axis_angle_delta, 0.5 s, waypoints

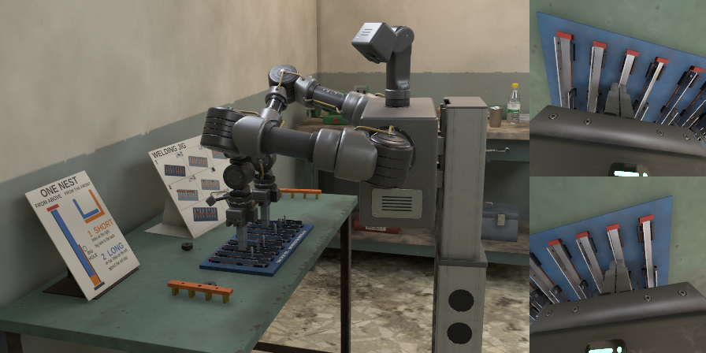R 447 -186 31, 0 0 -100, -13 -99 0, 0. L 472 11 31, 0 0 -100, -12 -99 0, 0. Base. Camera 31 1637 655, 21 -95 -24, -98 -21 -3

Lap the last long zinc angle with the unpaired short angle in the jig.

right position: 0.0 0.0 -0.1; rotation: 0.38 0.54 -0.75 0.1; gripper: 3.9
left position: 0.0 0.0 0.0; rotation: 0.88 0.12 0.47 0.1; gripper: 4.0
base: 0.0 0.0 0.0
